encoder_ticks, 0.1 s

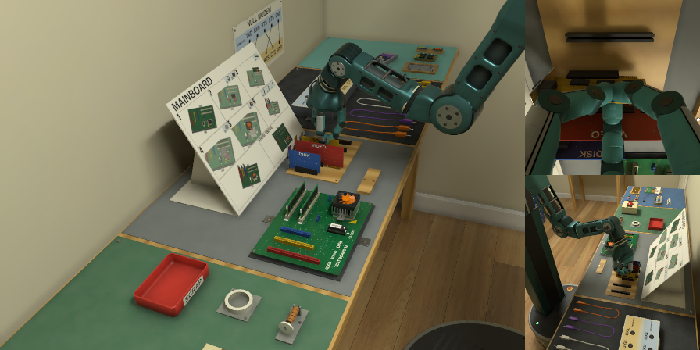R joints -5 17 95 -13 -73 -161, 536 16 61, 0 0 -100, -97 25 0, 0, tips 0 -6 151, 5 3 152, -8 5 151. Torso joints 734. Base. Camera -145 998 723, 57 -61 -54, -76 -65 -7
1992,2239,3123,1901,1214,216,0,0,-6,151,5,3,152,-8,5,151,734,0,0,2048

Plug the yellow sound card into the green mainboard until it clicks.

1990,2252,3163,1903,1162,206,40,0,23,129,-28,-16,117,27,-15,118,734,0,0,2048
